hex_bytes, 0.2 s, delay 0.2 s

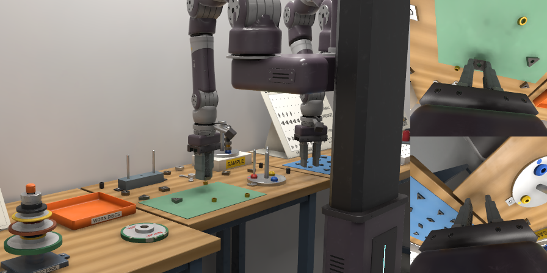R 339 392 1736, 0 100 1, -96 0 -27, 31. L -2 395 1585, -1 100 1, -65 0 -76, 25. Base. Camera 446, 0 17 98, 100 0 0

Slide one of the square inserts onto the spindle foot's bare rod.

7FE7FD801800800800AAB8575F36C680080784EFFF800800800
